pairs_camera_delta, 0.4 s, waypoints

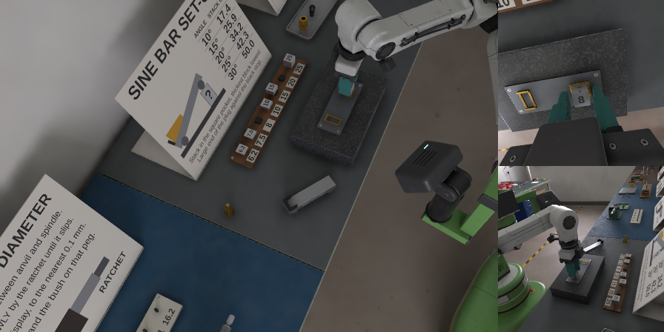R 242 -202 1308, 7 46 89, 43 -81 39, 36. Camera 1175, -7 -45 -89

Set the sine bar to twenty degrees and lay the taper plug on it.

position x=-4 y=-2 z=-10 rotation rx=+0.0 ry=-0.1 rz=+0.0 grip=-1
